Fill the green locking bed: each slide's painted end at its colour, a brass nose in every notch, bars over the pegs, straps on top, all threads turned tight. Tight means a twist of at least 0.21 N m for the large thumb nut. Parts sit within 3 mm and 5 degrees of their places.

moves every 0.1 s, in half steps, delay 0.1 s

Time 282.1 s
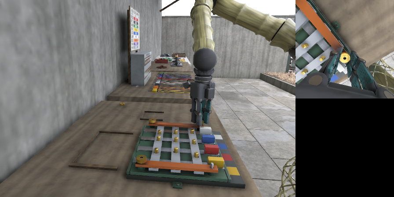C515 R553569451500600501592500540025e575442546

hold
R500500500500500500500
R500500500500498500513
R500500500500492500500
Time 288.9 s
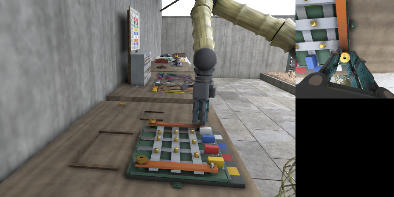C515 R553569451500600500554500584025e575444548

R500500500500602502500
R500500500502584502500e502478480
R500500500502544500500
hold
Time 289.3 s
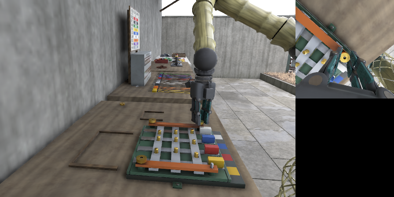C515 R553569451499600501596500528025e576438543

hold
R500500500500488500513
R500500500500472500500
R500500500500442500500
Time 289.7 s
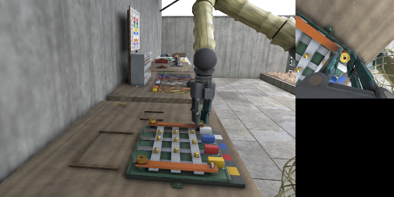C515 R553569451500600501597500526026e576438543

R500500500500414500500
R502498498500400498500
R502498498500398498500
R500500500500398500500
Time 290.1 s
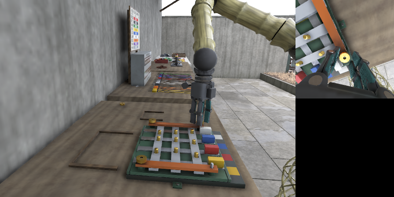C515 R553569451500600501567500574038e575442547

R500500500500398500500
R500500500500398500500e495526516
R500500498500398500500
R500500500502398500500
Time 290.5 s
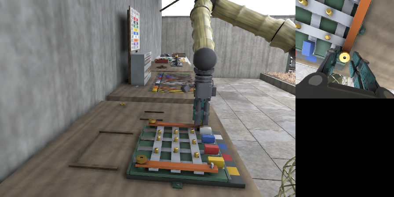C515 R553569451500600501496499600038e574447551

R500500500500398500500
R502500498500398498500e497524514
R502500500500396498500
R500500500500396500500
